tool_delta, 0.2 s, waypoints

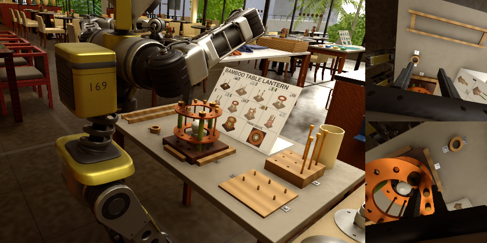R 43 352 1076, -1 100 2, -48 -3 87, 24. L -101 296 1238, 1 100 0, 79 -1 62, 51. Base. Camera 1297, 3 38 92, 100 -7 0

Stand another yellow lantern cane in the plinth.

R501501499500500500500 L500500500501500498500 B500500500
